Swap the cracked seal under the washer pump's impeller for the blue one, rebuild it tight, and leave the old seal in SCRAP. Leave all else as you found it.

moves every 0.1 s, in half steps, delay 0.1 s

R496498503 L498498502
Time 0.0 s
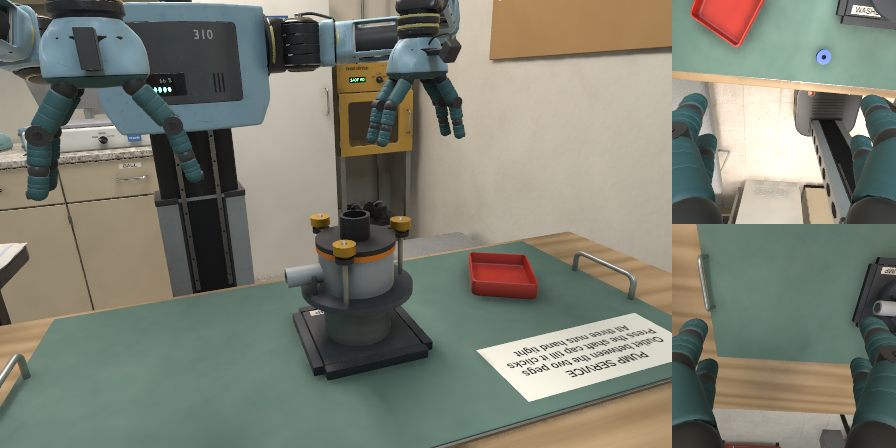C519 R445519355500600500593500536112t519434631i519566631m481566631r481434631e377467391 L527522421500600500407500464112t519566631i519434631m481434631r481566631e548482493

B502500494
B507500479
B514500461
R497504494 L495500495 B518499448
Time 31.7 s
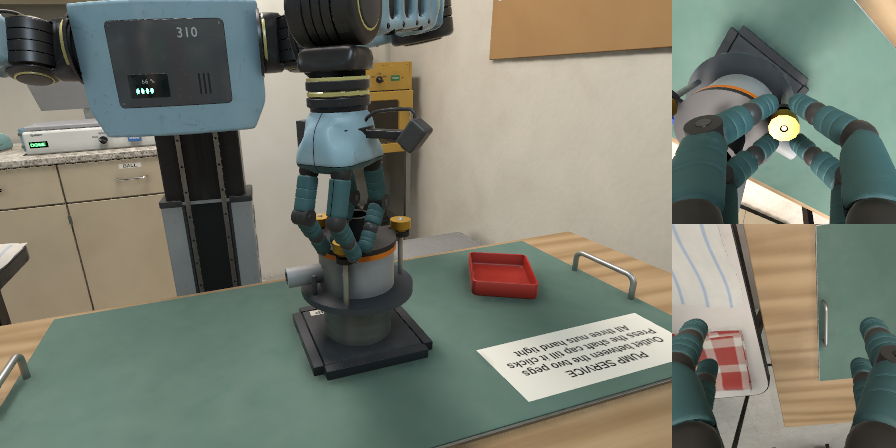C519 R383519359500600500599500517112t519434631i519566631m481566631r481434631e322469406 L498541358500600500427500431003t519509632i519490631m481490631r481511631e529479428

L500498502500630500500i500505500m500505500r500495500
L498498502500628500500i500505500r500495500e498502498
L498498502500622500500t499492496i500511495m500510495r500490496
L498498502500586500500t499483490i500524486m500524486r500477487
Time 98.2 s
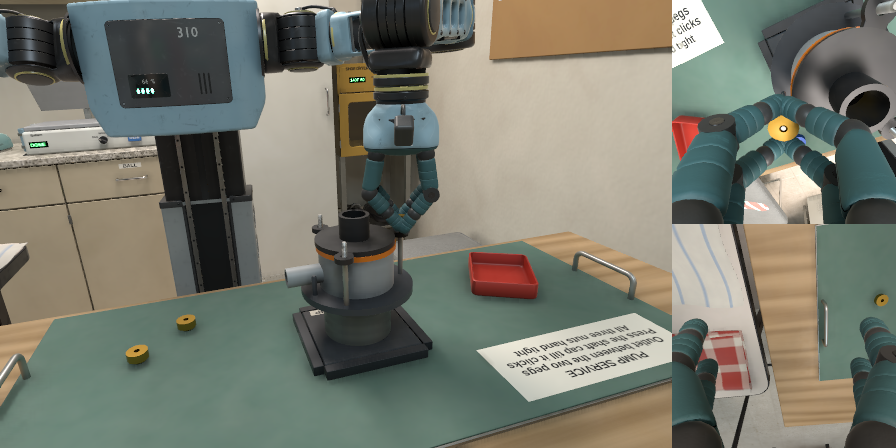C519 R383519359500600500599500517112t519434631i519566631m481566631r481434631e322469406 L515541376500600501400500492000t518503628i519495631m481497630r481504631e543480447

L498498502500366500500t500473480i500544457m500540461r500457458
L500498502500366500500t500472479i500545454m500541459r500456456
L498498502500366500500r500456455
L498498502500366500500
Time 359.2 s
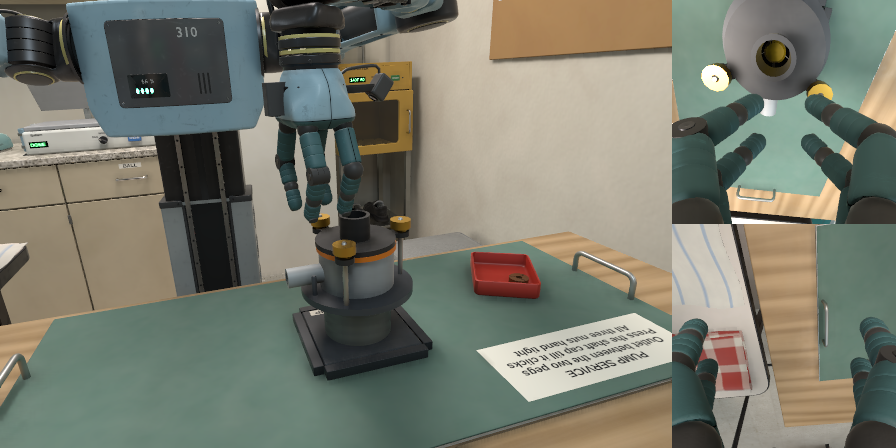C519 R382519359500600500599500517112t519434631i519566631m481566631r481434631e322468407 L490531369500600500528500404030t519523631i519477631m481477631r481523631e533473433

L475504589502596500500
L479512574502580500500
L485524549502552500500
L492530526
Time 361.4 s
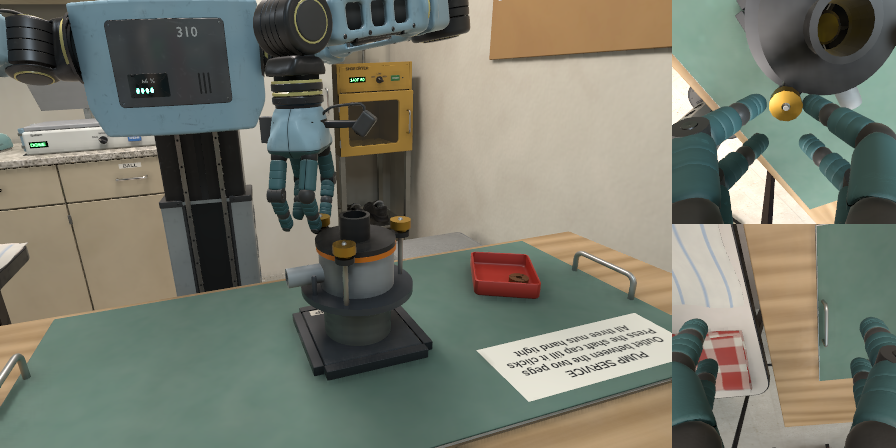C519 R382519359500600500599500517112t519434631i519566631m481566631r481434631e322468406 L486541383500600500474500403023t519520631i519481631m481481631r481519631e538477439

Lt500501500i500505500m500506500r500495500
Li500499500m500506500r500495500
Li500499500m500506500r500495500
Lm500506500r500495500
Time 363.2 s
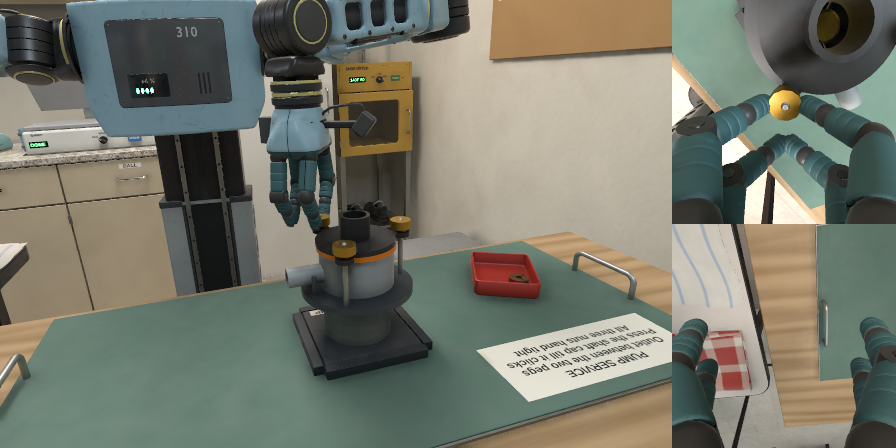C519 R382519359500600500599500517112t519434631i519566631m481566631r481434631e322468407 L486541383500600500473500404017t519517629i519484631m481497630r481506630e538477439

L503498508500536500500
L503498510498544500500
L503498510498548500500
L503498510500548500500
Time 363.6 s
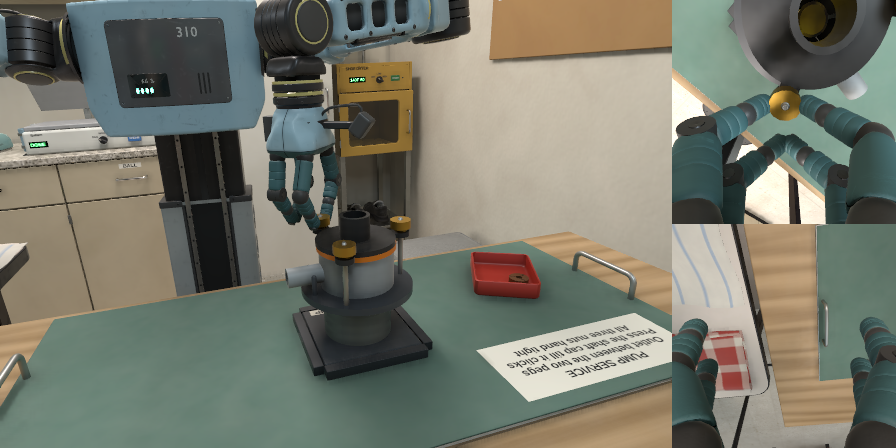C519 R382519359500600500599500517112t519434631i519566631m481566631r481434631e322468406 L486541384500600500454500411017t519517629i519484631m481497630r481506630e538477439

L505498507500548500500
L505498507500546500500
L505498507500546500500
L505498507500546500500
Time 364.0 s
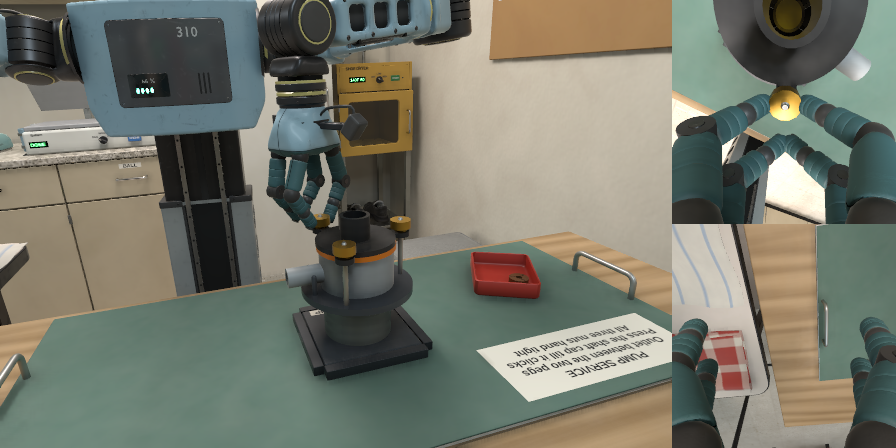C519 R382519359500600500599500517112t519434631i519566631m481566631r481434631e322468406 L487541385500600501428501430017t519517629i519484631m481497630r481506630e539478441

L505498507498548500500
L505498507498548500500
L507498507498548500500
L507498505500546500500t500469482i500547461e503492506
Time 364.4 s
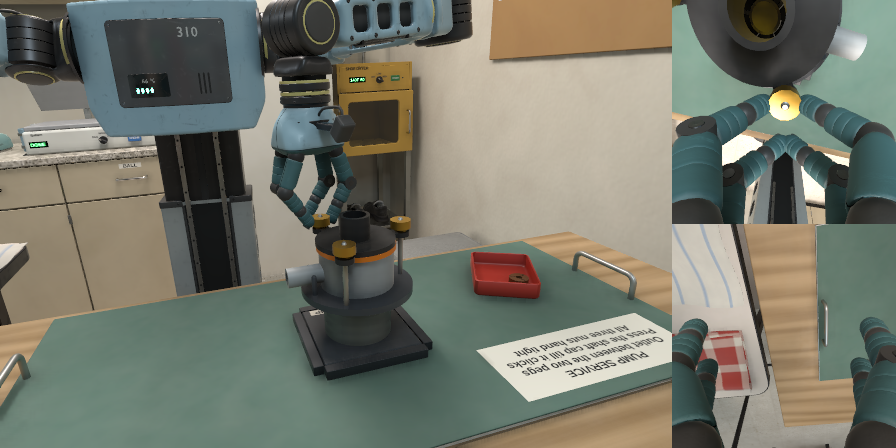C519 R383519359500600500599500517112t519434631i519566631m481566631r481434631e322468406 L489541386500600500411500454017t519517629i519484631m481497630r481506630e540478442

L505498505500538500500t500483493i500529485m500526482r500474483
Lt499500500i500499500m500501500r500501500
Lt499502500i500498500m500498500r500502500
L500498502t500504500i500496500m500496500r500504500
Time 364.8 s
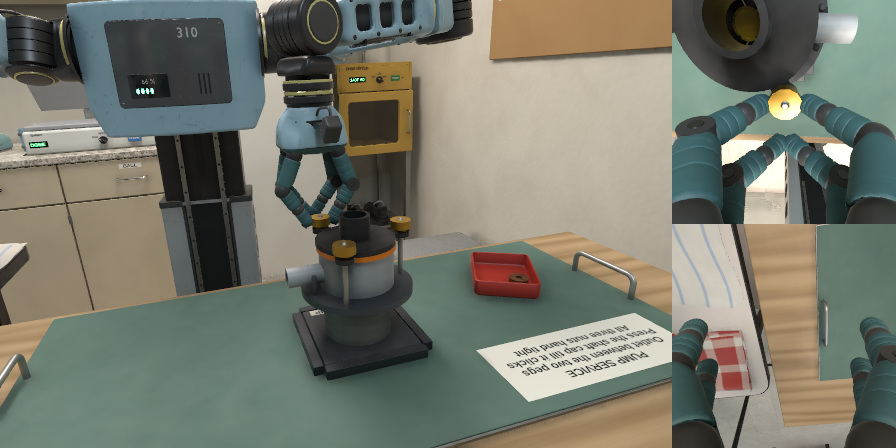C519 R382519359500600500599500517112t519434631i519566631m481566631r481434631e322468406 L489541386500600500405500469021t519519630i519482631m481495631r481509631e541477443

Lt500507500i500494500m500488500r500512500
Lt500509501i500493500m500483500r500513500
Lt500504501i500497500
Lt500498501r500506500
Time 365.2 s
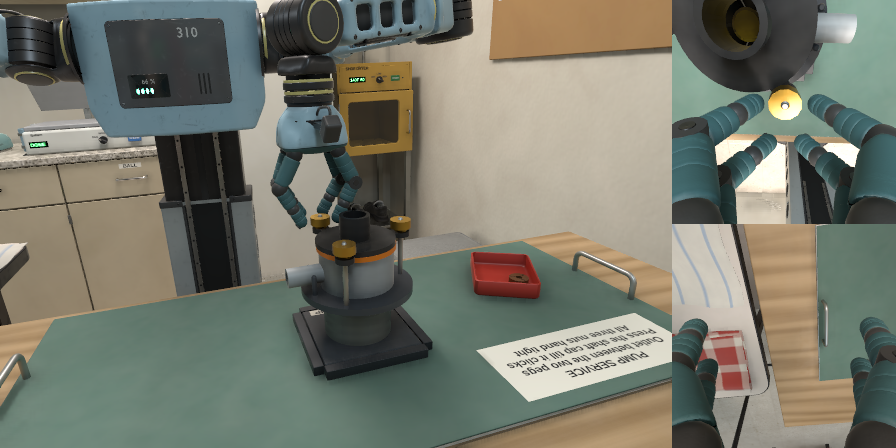C519 R382519359500600500599500517112t519434631i519566631m481566631r481434631e322468406 L489541386500600500405500469035t519527631i519476631m481481631r481520631e541477443

Li500501500
hold
Lm500499500r500501500
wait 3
L498480502t500512500i500488500m500488500r500512500
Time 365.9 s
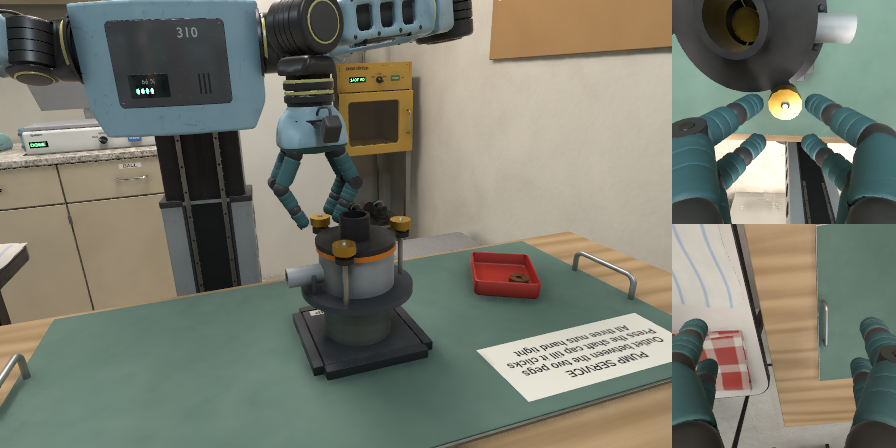C519 R382519359500600500599500517112t519434631i519566631m481566631r481434631e322468406 L489541386500600500405500469030t519523631i519477631m481477631r481523631e541477443

L499458506500498500500t500514500i500486500m500486500r500514500
L498438525500478500500
L498432551500454500500
L492440582500422500500
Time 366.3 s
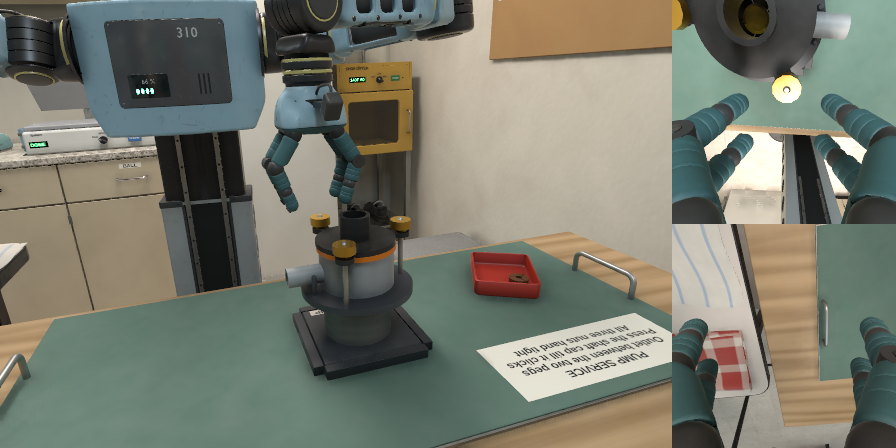C519 R382519359500600500599500517112t519434631i519566631m481566631r481434631e322468406 L489532390500600500409500458056t519537631i519464631m481464631r481536631e542475445

L491452604500400500500i500499500
L491462613502390500500
L491468613502392500500
L492472598502404500500
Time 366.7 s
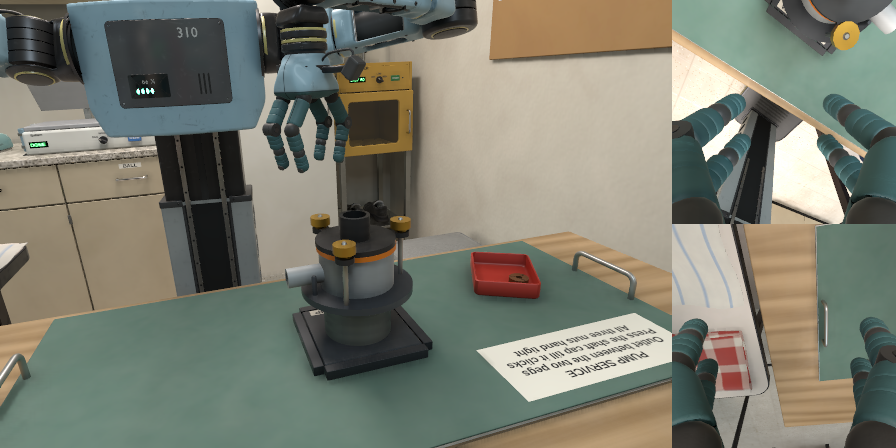C519 R382519359500600500599500517112t519434631i519566631m481566631r481434631e322468406 L488525405500600499443499418058t519537631i519463631m481464631r481537631e545474454

L492476582502418502500
L495482563502438502500
L495488547502456502500
L498492527502474500500
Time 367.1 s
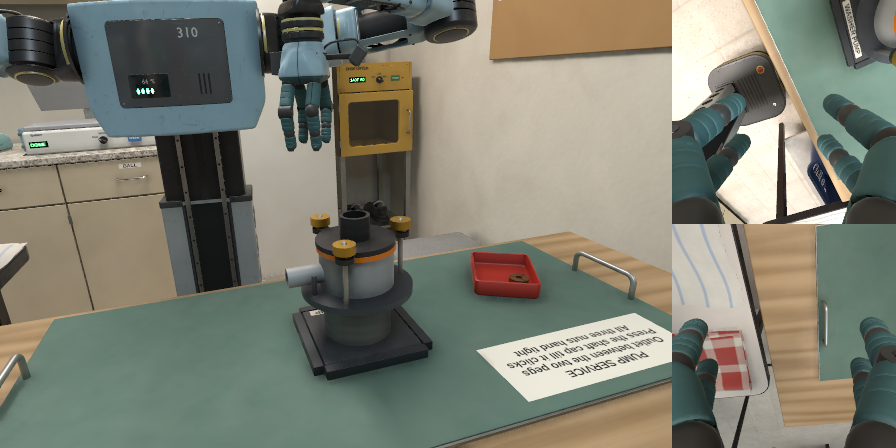C519 R383519359500600500599500517112t519434631i519566631m481566631r481434631e322468406 L486521420500600499489499401058t519537631i519463631m481463631r481537631e548475464

L498496512
Le498490498
hold
hold
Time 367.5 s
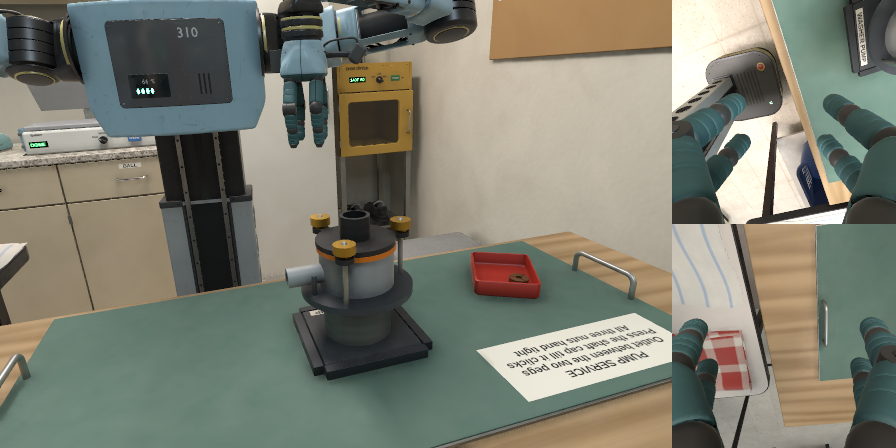C519 R383519359500600500599500517112t519434631i519566631m481566631r481434631e322468406 L486521421500600500494500400058t519537631i519463631m481463631r481537631e548474465

hold
hold
hold
hold
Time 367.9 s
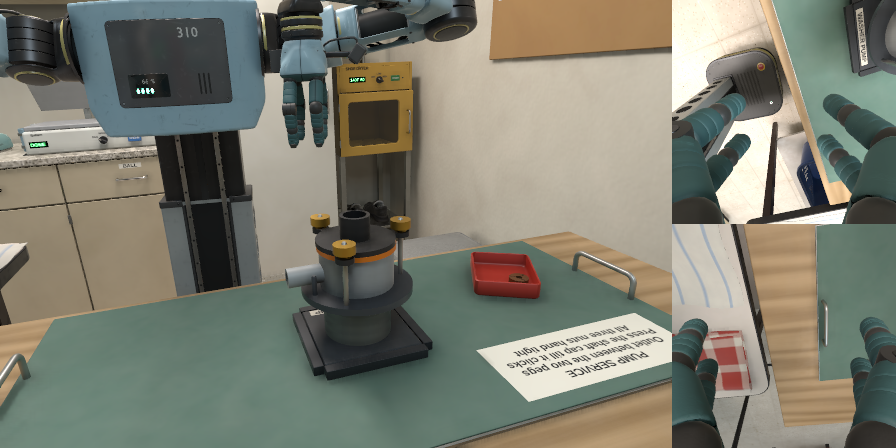C519 R383519359500600500599500517112t519434631i519566631m481566631r481434631e322468406 L486521421500600500494500400058t519537631i519463631m481463631r481537631e548474465

hold
hold
hold
hold
